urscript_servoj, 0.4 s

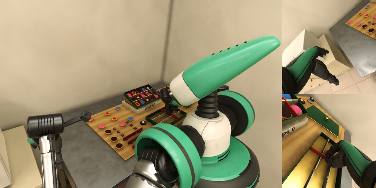R joints 84 63 -86 113 51 -112 132, 467 -346 46, 1 -5 -100, 8 -100 5, 0, tips 14 39 124, 23 54 125, 6 53 125, -10 42 58, -22 41 53. L joints -26 60 77 132 85 -97 13, 334 428 247, 0 0 -100, -100 0 0, 96, tips 15 12 123, 21 -106 124, 4 -106 125, -13 -107 122, -28 -104 102. Torso joints 204. Base. Camera -135 485 689, 66 -60 -45, -65 -76 6
servoj([1.4643, 1.0988, -1.4923, 1.9784, 0.8841, -1.9524, 2.3027]) # right
rq_move(255) # right
set_thumb([0.014, 0.039, 0.124]) # right
set_index([0.023, 0.054, 0.125]) # right
set_middle([0.006, 0.053, 0.125]) # right
set_ring([-0.010, 0.042, 0.058]) # right
set_little([-0.022, 0.041, 0.053]) # right
servoj([-0.4520, 1.0474, 1.3450, 2.3115, 1.4858, -1.6961, 0.2289]) # left
rq_move(0) # left
set_thumb([0.015, 0.012, 0.123]) # left
set_index([0.021, -0.106, 0.124]) # left
set_middle([0.004, -0.106, 0.125]) # left
set_ring([-0.013, -0.107, 0.122]) # left
set_little([-0.028, -0.104, 0.102]) # left
set_torso([0.204])
set_base([0.000, 0.000, 0.0000])

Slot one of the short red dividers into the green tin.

servoj([1.4431, 1.0935, -1.5012, 1.9690, 0.8685, -1.9319, 2.3135]) # right
set_thumb([0.015, 0.046, 0.122]) # right
set_index([0.023, 0.051, 0.124]) # right
set_middle([0.006, 0.050, 0.124]) # right
set_ring([-0.010, 0.041, 0.059]) # right
set_little([-0.021, 0.041, 0.053]) # right
servoj([-0.4520, 1.0483, 1.3446, 2.3113, 1.4858, -1.6959, 0.2297]) # left
